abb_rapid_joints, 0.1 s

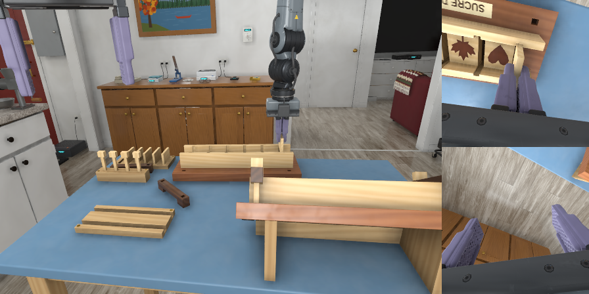R joints 124 -7 -122 116 -44 15 -149, 317 46 1227, 0 0 -100, 0 100 0, 94. L joints -13 96 -81 101 4 -5 58, 28 581 958, 0 0 -100, 54 84 0, 7. Torso joints 766. Base. Camera 680 42 1263, -83 41 -37, 46 89 -5
T_ROB_R: MoveAbsJ [123.5,-7.4,-121.9,116.5,-44.1,15.5,-149.5], vmax, fine, tool0;
T_ROB_R: g_MoveTo 94.0;
T_ROB_L: MoveAbsJ [-12.6,95.5,-80.9,101.1,3.6,-5.5,57.8], vmax, fine, tool0;
T_ROB_L: g_MoveTo 6.9;
Set_torso [765.7];
Set_base [0.0,0.0,0.0];

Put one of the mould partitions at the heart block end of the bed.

T_ROB_L: MoveAbsJ [-12.5,95.1,-80.8,100.7,3.5,-5.5,57.8], vmax, fine, tool0;
T_ROB_L: g_MoveTo 0.4;
Set_base [-0.1,0.0,0.0];
